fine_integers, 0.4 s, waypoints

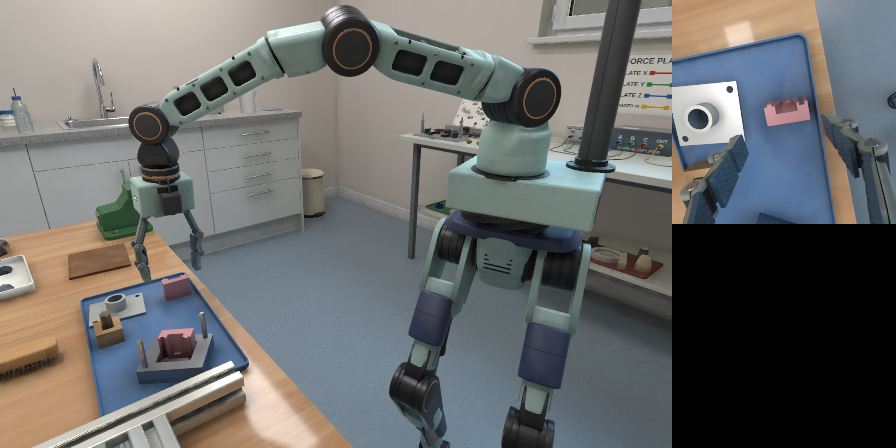R 498 -508 81, 1 -8 -100, -95 30 -3, 84. Camera 915 176 447, -77 -53 -36, -56 83 -2
49764,-50786,8137,18311,-25016,1078,8414

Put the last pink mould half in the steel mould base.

48785,-52089,7783,17531,-26041,-49,8413
